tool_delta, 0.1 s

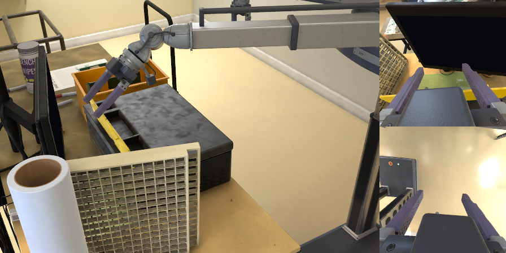R 186 655 1686, 0 100 0, -48 0 88, 80. L -273 566 995, -68 63 -37, -48 0 88, 80. Camera 847, -2 54 84, 100 3 0

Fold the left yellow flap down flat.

R501499528500500500500 L479500519500500500500
